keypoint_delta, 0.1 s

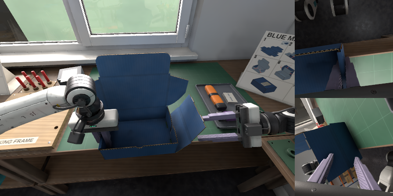R 181 385 252, -95 30 9, 20 81 -55, 58. L -151 454 232, 0 100 1, -100 0 -9, 9. Base. Head -5 43. Camera 1229, 0 69 73, 100 0 0

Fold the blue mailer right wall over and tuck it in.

R496502502500500490501497503 L500501500505500500496500499 B500500500
